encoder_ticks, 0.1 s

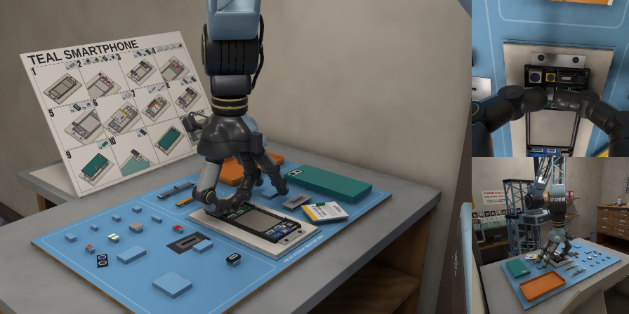R joints 15 37 -26 118 31 31 48, 521 -331 890, 0 1 -100, -35 -94 -1, 5, tips 0 -15 158, 30 116 164, 0 13 160, -30 116 164. Torso joints 527. Camera 226 430 1308, 33 -87 -37, -94 -35 0
2218,2468,1757,3394,2400,2404,2591,5,0,-15,158,30,116,164,0,13,160,-30,116,164,527

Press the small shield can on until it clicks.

2215,2464,1754,3394,2397,2408,2594,5,0,-16,158,30,121,160,0,13,160,-30,121,160,527
